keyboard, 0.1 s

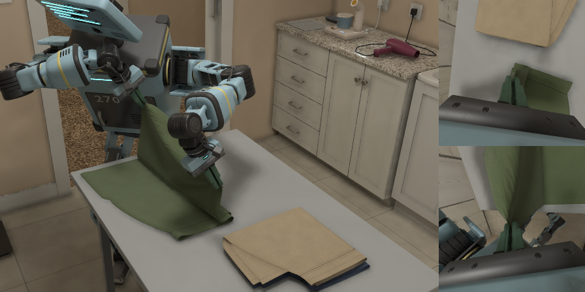R -247 699 1576, 42 86 29, -70 51 -50, 4. L 6 788 1223, 42 91 8, -75 39 -54, 5. Base. Camera 1723, 1 48 88, 100 -2 0

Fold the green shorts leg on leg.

R> d5 r2 w2 i1 e1 l1 z2 L> d3 r1 w2 i1 e1 l1 x5
